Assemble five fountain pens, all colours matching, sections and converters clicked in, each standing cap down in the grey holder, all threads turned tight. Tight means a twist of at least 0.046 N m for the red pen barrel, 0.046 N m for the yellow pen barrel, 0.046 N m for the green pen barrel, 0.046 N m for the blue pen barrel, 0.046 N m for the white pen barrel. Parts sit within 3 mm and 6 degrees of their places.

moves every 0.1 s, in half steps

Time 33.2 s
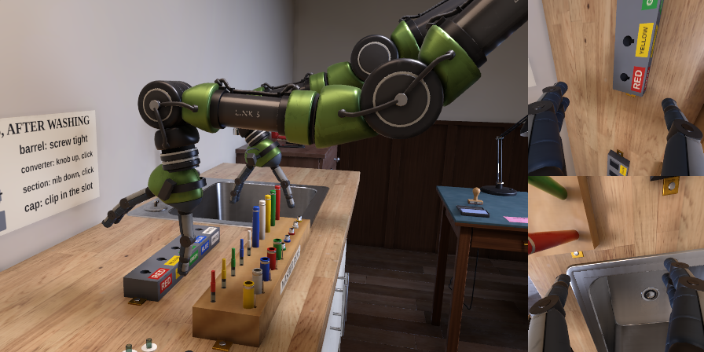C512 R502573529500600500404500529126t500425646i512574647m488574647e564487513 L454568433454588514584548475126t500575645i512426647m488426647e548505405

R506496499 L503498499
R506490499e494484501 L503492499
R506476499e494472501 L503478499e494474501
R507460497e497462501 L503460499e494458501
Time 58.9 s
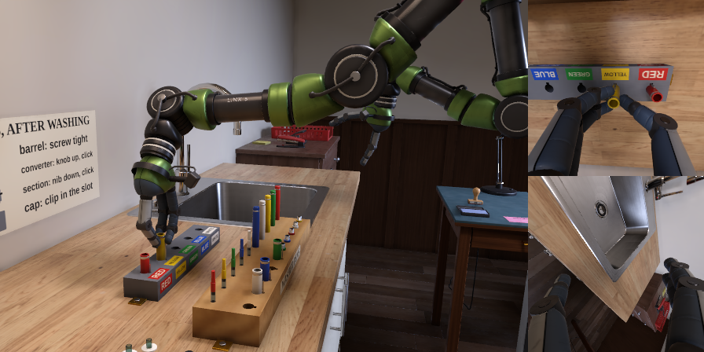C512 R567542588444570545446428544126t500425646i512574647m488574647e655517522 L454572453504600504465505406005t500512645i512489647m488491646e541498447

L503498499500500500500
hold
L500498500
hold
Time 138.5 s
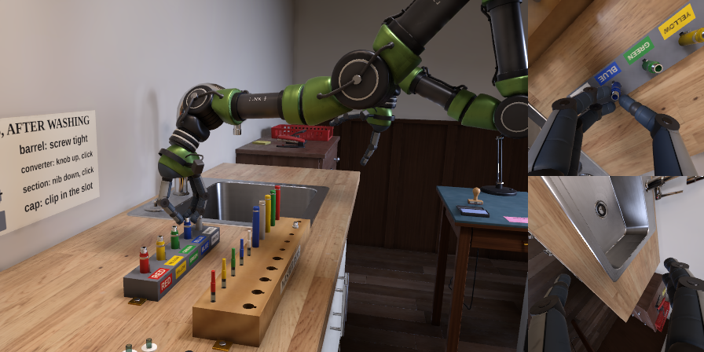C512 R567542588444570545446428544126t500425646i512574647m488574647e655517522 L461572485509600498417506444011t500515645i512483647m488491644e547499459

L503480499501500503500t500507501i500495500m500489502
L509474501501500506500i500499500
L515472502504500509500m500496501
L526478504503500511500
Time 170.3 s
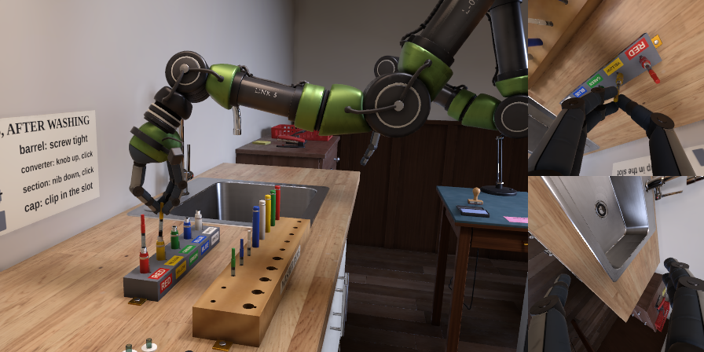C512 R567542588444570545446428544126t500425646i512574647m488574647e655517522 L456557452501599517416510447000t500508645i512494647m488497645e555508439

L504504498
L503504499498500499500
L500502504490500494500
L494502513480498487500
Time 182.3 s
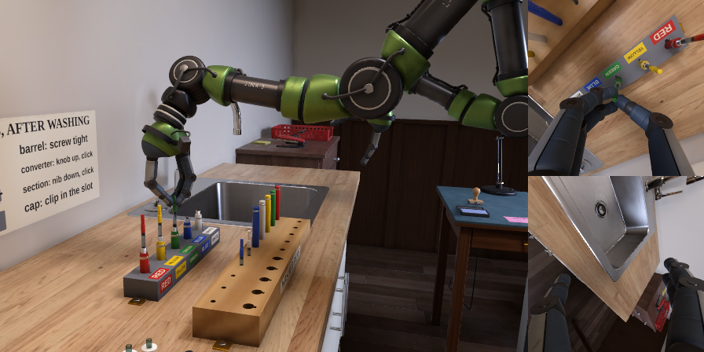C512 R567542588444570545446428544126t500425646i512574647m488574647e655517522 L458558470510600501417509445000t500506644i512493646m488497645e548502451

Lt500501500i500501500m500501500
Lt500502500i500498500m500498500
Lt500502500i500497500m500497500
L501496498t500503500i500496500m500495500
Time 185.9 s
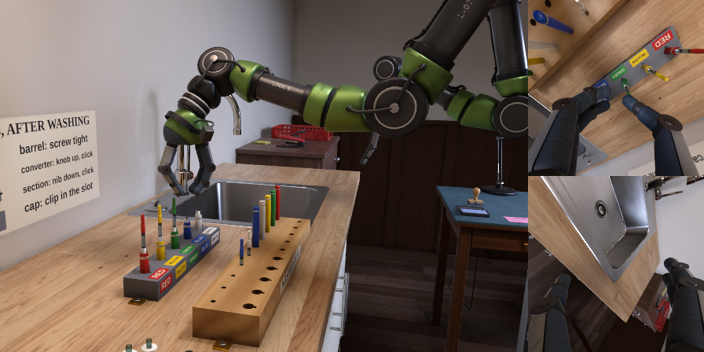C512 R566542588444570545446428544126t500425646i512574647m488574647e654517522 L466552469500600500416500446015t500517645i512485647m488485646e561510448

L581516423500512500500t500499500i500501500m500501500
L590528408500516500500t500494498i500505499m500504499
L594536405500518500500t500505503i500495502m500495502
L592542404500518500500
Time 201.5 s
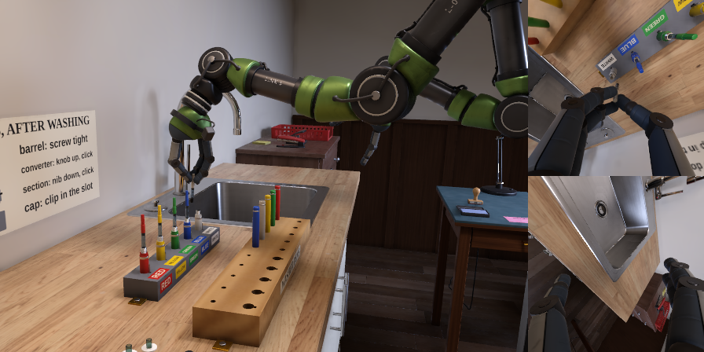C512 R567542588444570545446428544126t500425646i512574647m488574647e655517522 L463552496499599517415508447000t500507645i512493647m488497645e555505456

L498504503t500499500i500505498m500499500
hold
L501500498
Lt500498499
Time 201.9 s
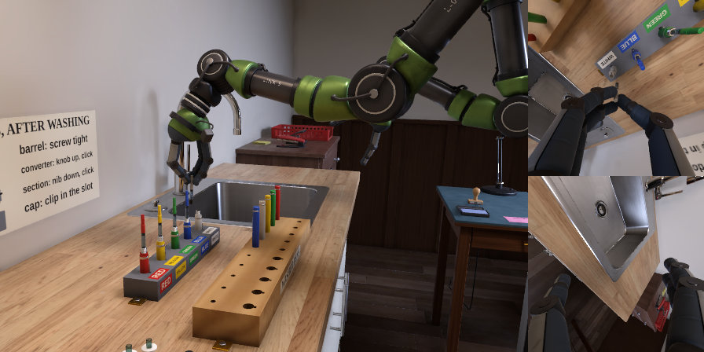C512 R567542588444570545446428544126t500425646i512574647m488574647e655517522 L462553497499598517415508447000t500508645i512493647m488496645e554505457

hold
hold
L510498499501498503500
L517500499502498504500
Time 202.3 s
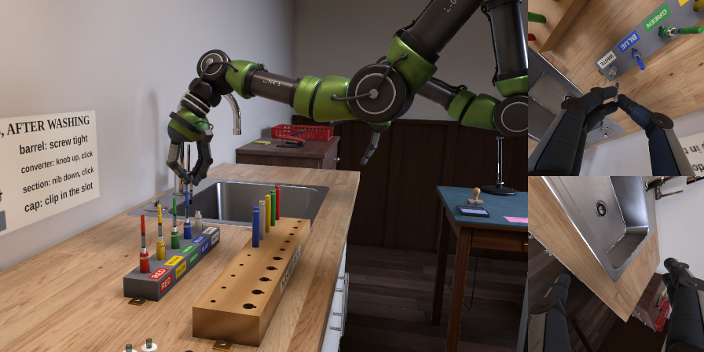C512 R567542588444570545446428544126t500425646i512574647m488574647e655517522 L462553497498598517416508447000t500508645i512493647m488496645e555505457

L527506498503498507500
L529510499502498508500
L526514500502498508500
L517514499
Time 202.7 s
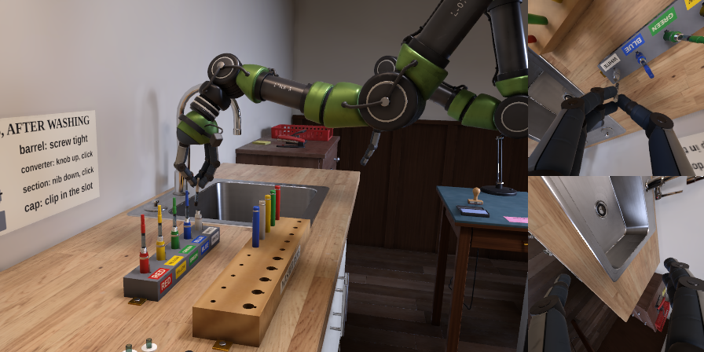C512 R567542588444570545446428544126t500425646i512574647m488574647e655517522 L466555497494598518416505446000t500508645i512493647m488496645e560508455

L510512499
L506510499
L503508499
L502506497
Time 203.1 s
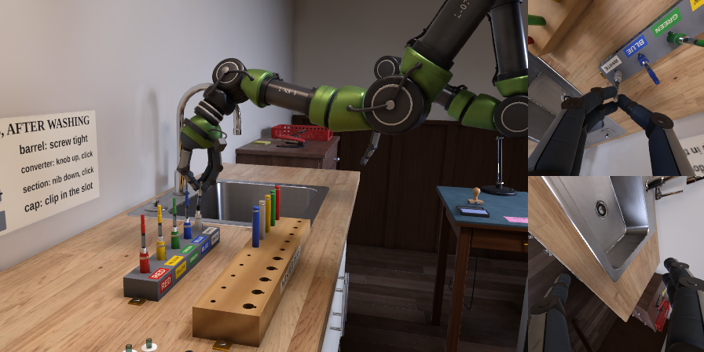C512 R567542588444570545446428544126t500425646i512574647m488574647e655517522 L467557497493598519416505446000t500508645i512493647m488496645e561509454

L502504497
L502504497498500499500
L500504504488500493500
L495502511479500485500
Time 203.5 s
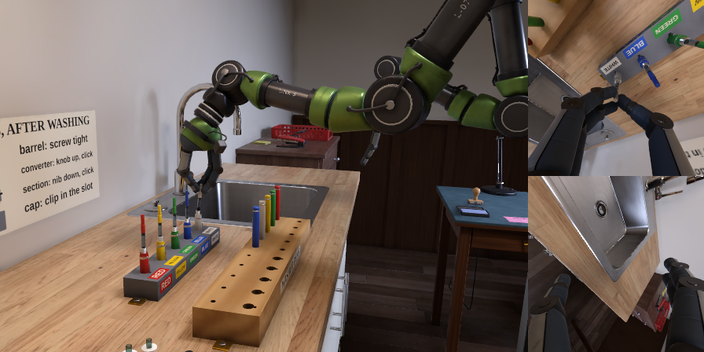C512 R567542588444570545446428544126t500425646i512574647m488574647e655517522 L467558497494598517416505446000t500508645i512493647m488496645e561509455

L488502519472500480500
L487502520470498479500
L492500514478498486500
L497498508
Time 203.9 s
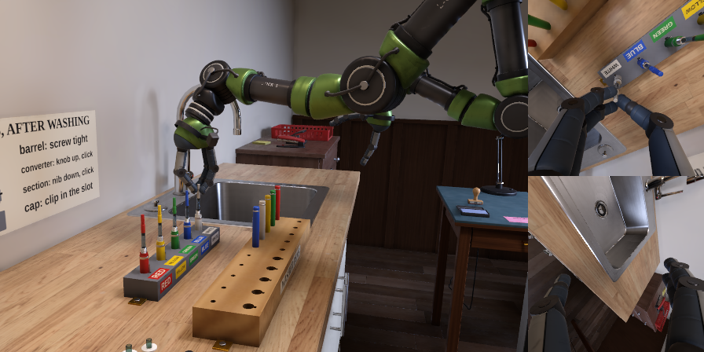C512 R567542588444570545446428544126t500425646i512574647m488574647e655517522 L465558500505600502417505445000t500508645i512493647m488496645e551500463

hold
hold
hold
hold
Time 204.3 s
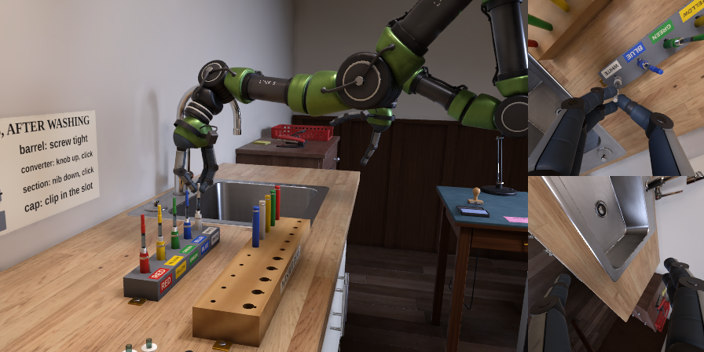C512 R567542588444570545446428544126t500425646i512574647m488574647e655517522 L466558500506600500417505444000t500508645i512493647m488496645e551499464

hold
hold
L499500497
hold
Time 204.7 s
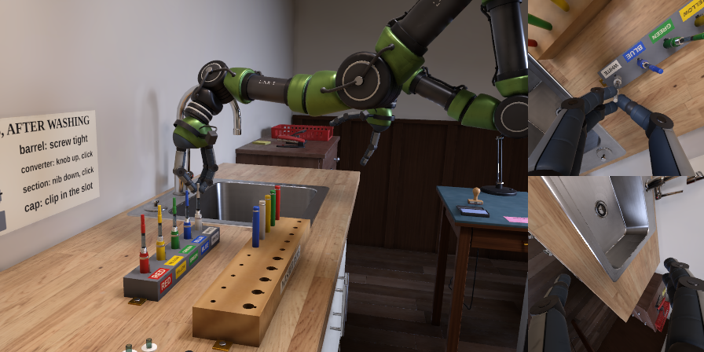C512 R567542588444570545446428544126t500425646i512574647m488574647e655517522 L465558500506600500417505444000t500508645i512493647m488496645e550499464

hold
hold
hold
L503500499t500499499i500504498
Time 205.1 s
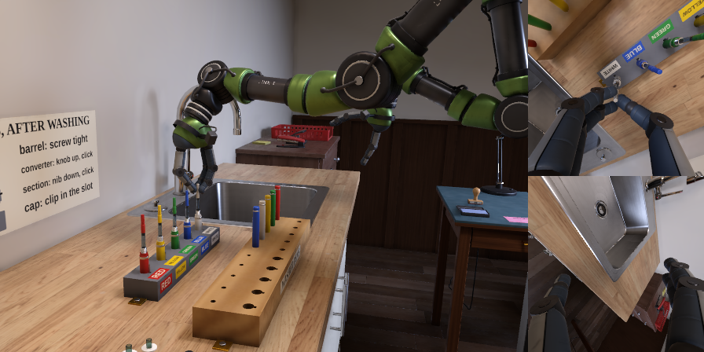C512 R567542588444570545446428544126t500425646i512574647m488574647e655517522 L465558500506600500417505444000t500508645i512493647m488496645e550499464

L503502499t500499500i500501499
Lt500501500i500499500m500499500
L501500498t500502500i500498500m500497500
L501498498t500504500i500497500m500496500
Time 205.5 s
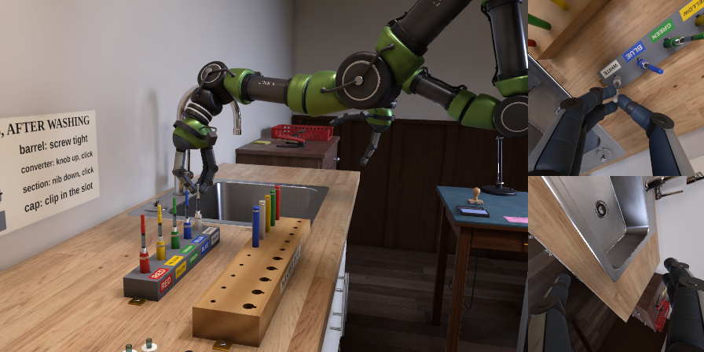C512 R567542588444570545446428544126t500425646i512574647m488574647e655517522 L465559500506600500417505444000t500509645i512492647m488496645e550499464

L501494498t500505500i500496500m500495500
L503482499t500512500i500488500m500487501
L504470498499500502500t500513500i500487500m500485501
L509466501500500504500m500487501
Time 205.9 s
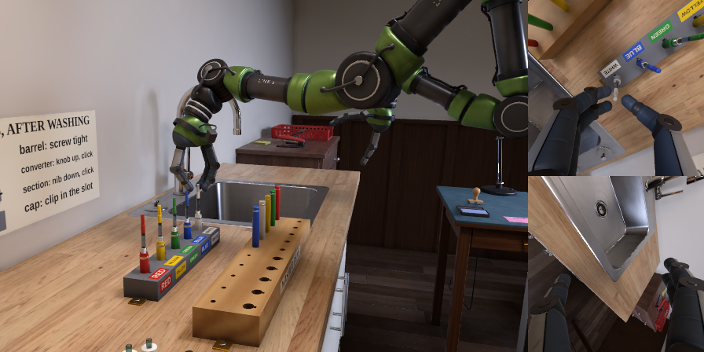C512 R567542588444570545446428544126t500425646i512574647m488574647e655517522 L465557500506600500417505444018t500519645i512483647m488485646e550499464

L514466504500500507500
L527476510500500507500
L535484512500502507500m500498500
L533494511
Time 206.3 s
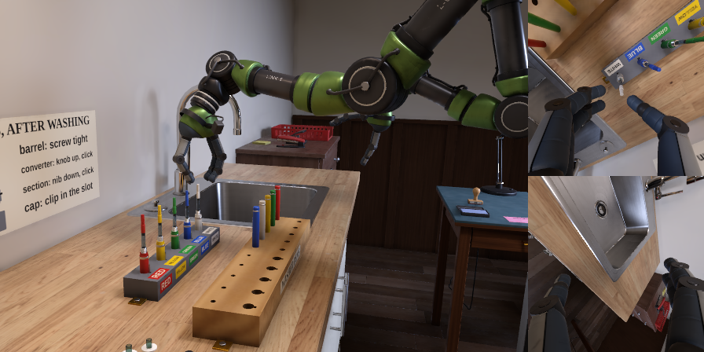C512 R567542588444570545446428544126t500425646i512574647m488574647e655517522 L468553501502600500417502444030t500524645i512477647m488478646e554502463

L524498508500500504500
L512502503
L506506501
L504510498
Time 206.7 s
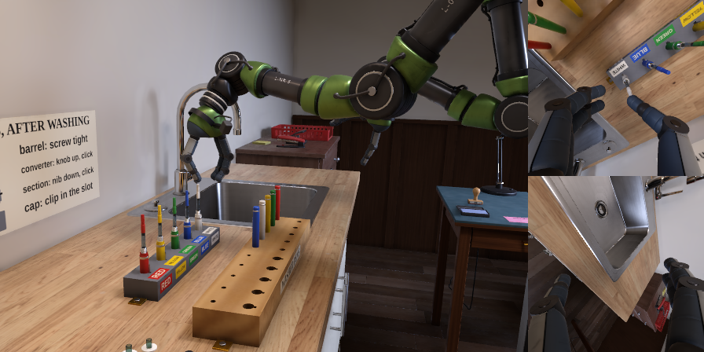C512 R567542588444570545446428544126t500425646i512574647m488574647e655517522 L471553502500600500417500444030t500524645i512477647m488477646e557504463

L502514497
L503518495
L503518495
L504520493
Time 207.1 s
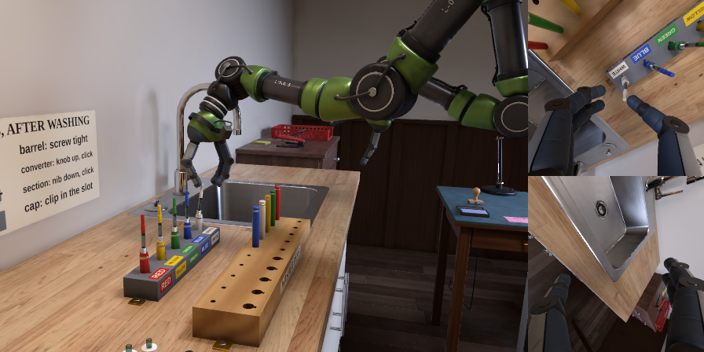C512 R567542588444570545446428544126t500425646i512574647m488574647e655517522 L471556502500600500417500444030t500524645i512477647m488477646e557504463

L504520493
L503516495
hold
hold
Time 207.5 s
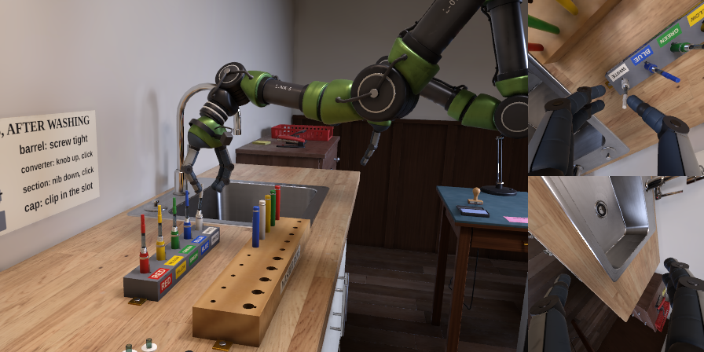C512 R567542588444570545446428544126t500425646i512574647m488574647e655517522 L471558501500600500417500444030t500524645i512477647m488477646e558504462

hold
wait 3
L504498498
hold
hold
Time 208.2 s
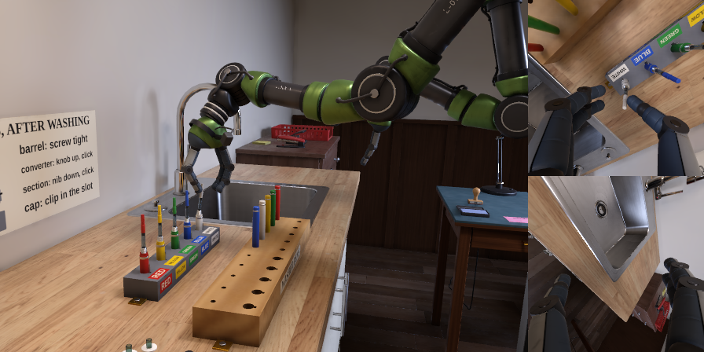C512 R567542588444570545446428544126t500425646i512574647m488574647e655517522 L472558501500600500417500444030t500524645i512477647m488477646e558505462

hold
L499492497
L498484496
L494472494
L494466494
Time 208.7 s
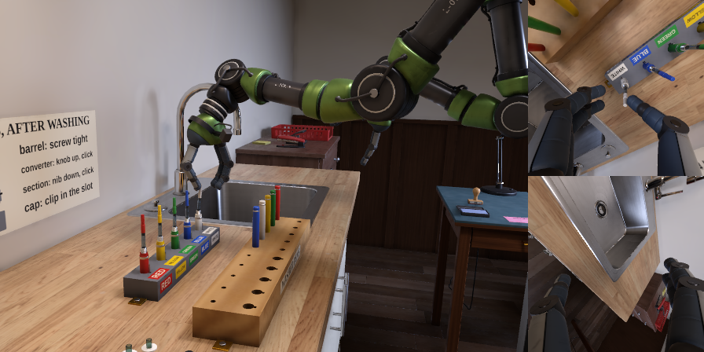C512 R567542588444570545446428544126t500425646i512574647m488574647e655517522 L471556501500600500417500444030t500524645i512477647m488477646e557504462

L495468492
L497474493
hold
hold
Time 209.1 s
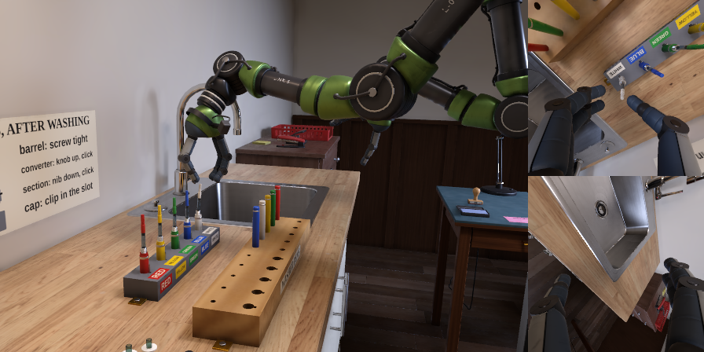C512 R567542588444570545446428544126t500425646i512574647m488574647e655517522 L470552500500600500417500444030t500524645i512477647m488477646e557504462

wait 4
L503498499
L503498502
L507496504
L511496509
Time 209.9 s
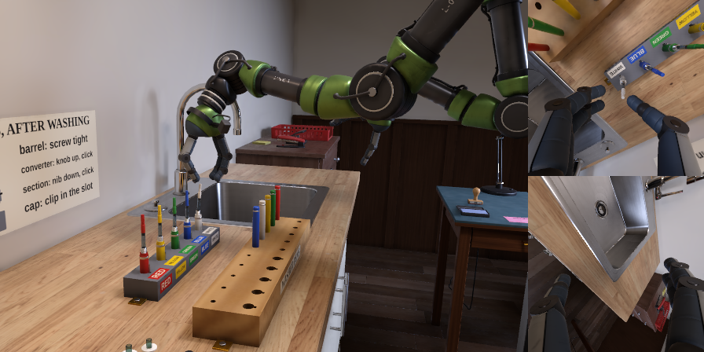C512 R567542588444570545446428544126t500425646i512574647m488574647e655517522 L470552501500600500417500444030t500524645i512477647m488477646e557504462

L513496513
L511498512
L509500508
L505504503
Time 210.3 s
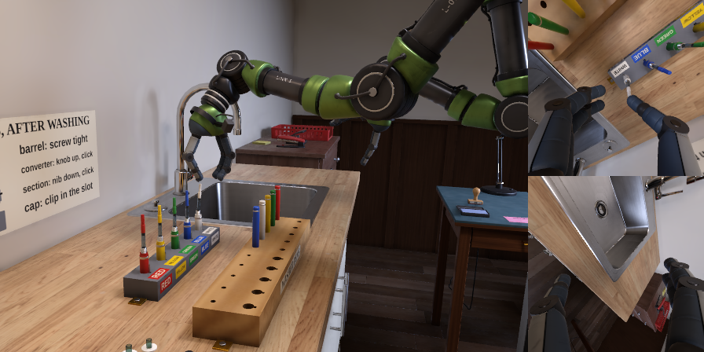C512 R567542588444570545446428544126t500425646i512574647m488574647e655517522 L472552503500600500417500444030t500524645i512477647m488477646e557504463

L504508500
L504512498
L503514495
L503516495
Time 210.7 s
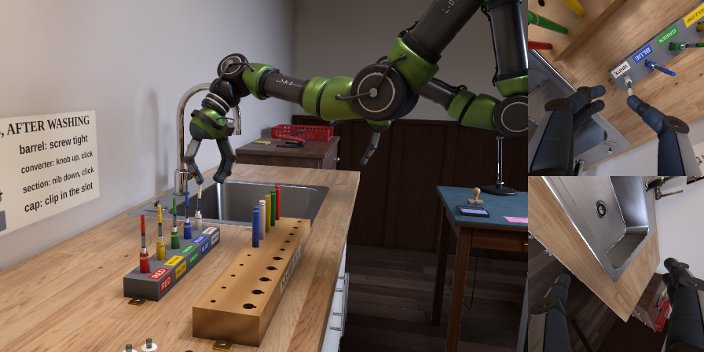C512 R567542588444570545446428544126t500425646i512574647m488574647e655517522 L472554503500600500417500444030t500524645i512477647m488477646e558504463

L503518495
L504526493
L504530493
Lt500503502
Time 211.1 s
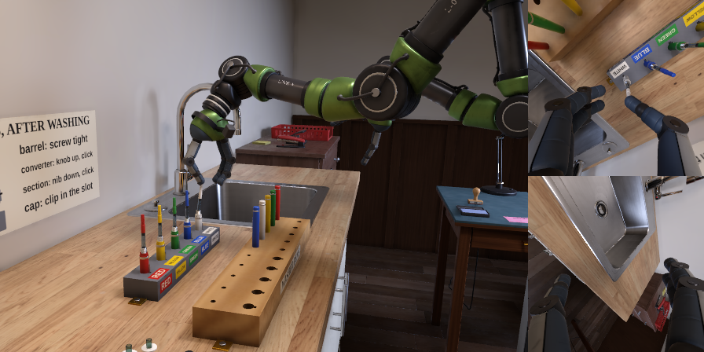C512 R567542588444570545446428544126t500425646i512574647m488574647e655517522 L472555502498600500417498444026t500520643i512477647m488477646e558504463

L506528494
Lt500507504
Lt500509504
Lt500510505
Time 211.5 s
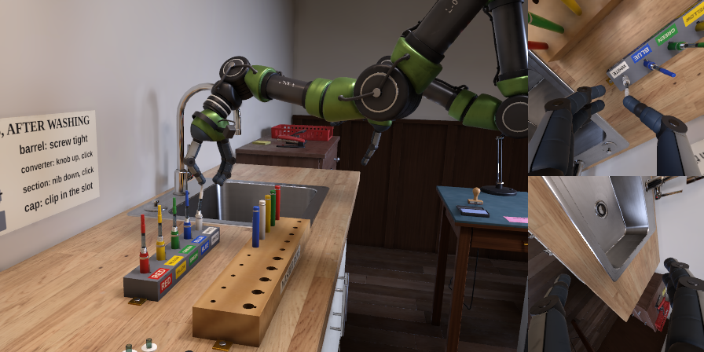C512 R567542588444570545446428544126t500425646i512574647m488574647e654517522 L472555502497600500417498444024t500519643i512477647m488477646e558504463

Lt500511505
Lt500512505
Lt500512505
Lt500512504
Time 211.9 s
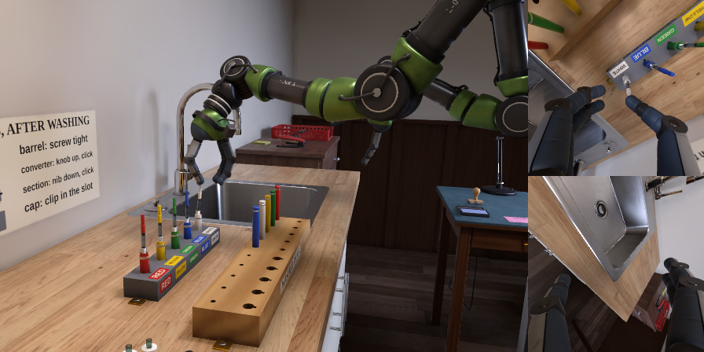C512 R568542588444570545446428544126t500425646i512574647m488574647e654517522 L472554503497600500417497444028t500522645i512477647m488477646e558504463

Lt500511504
hold
Lt500508503
hold
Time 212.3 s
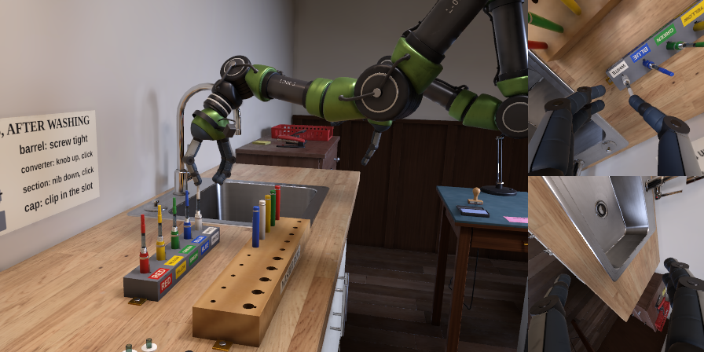C512 R567542588444570545446428544126t500425646i512574647m488574647e654517522 L472554502496600499417497444033t500527647i512477647m488477646e558505463

Lt500505502
hold
L506526494t500503502
L506518494
L506504494t500502501
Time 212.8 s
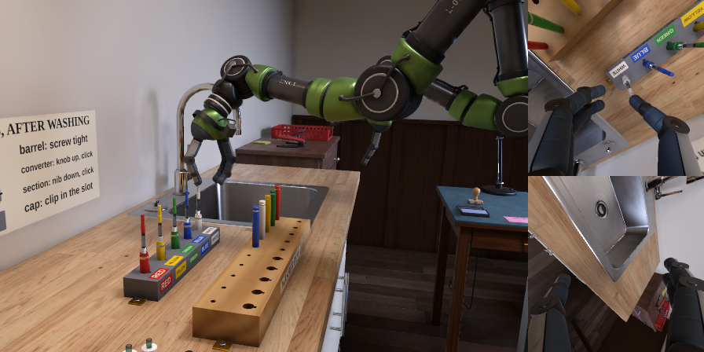C512 R567542588444570545446428544126t500425646i512574647m488574647e654517522 L472554502497600499417497444033t500528647i512477647m488477646e558505463

L504488493t500501501
L503480495
L502474497t500499500
L504476498t500497499
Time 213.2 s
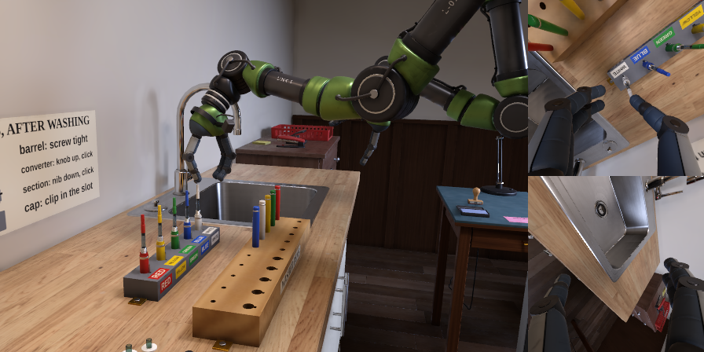C512 R566542588444570545446428544126t500425646i512574647m488574647e654517522 L472551502500600500417500444034t500528647i512477647m488477646e558505463

Lt500496498
hold
hold
hold
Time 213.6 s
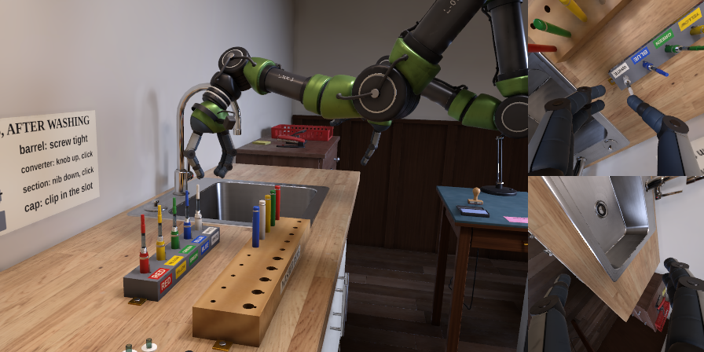C512 R567542588444570545446428544126t500425646i512574647m488574647e655517522 L473550502500600500417500444030t500524646i512477647m488477646e558505463

hold
hold
hold
hold
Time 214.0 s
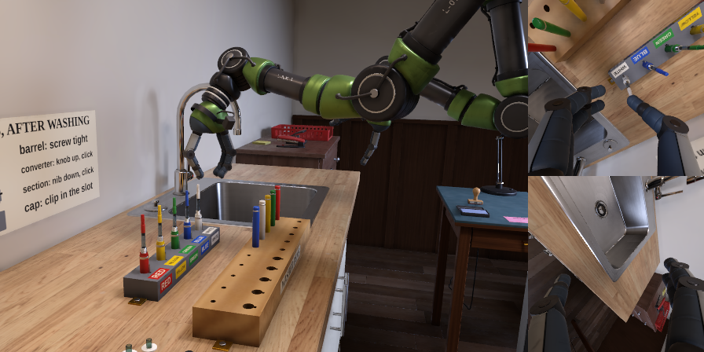C512 R567542588444570545446428544126t500425646i512574647m488574647e655517522 L472550502500600500417500444030t500524646i512477647m488477646e558504463

hold
hold
hold
hold
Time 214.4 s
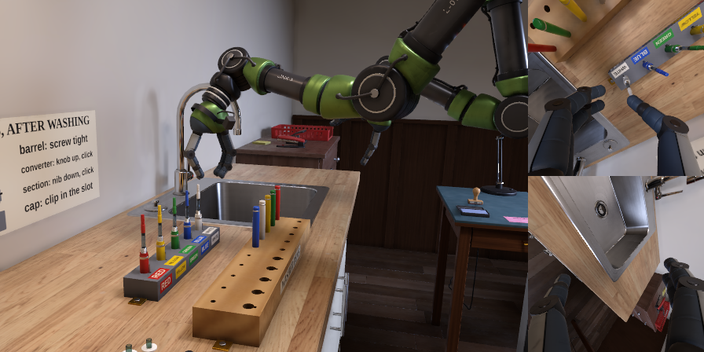C512 R567542588444570545446428544126t500425646i512574647m488574647e655517522 L473550502500600500417500444030t500524646i512477647m488477646e558504463

hold
hold
hold
hold
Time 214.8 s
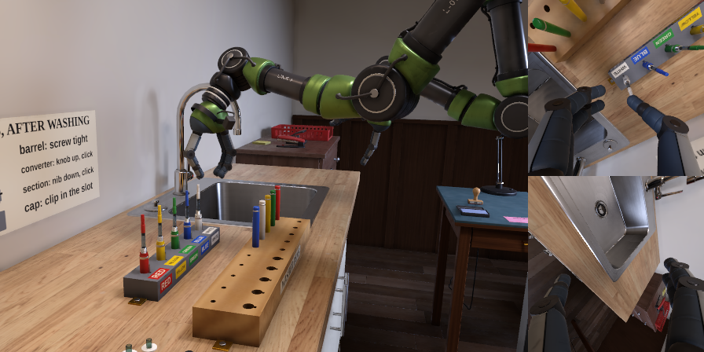C512 R567542588444570545446428544126t500425646i512574647m488574647e655517522 L473550502500600500417500444030t500524646i512477647m488477646e558504463

hold
B498500500
B488499500
B475499500
B468498500
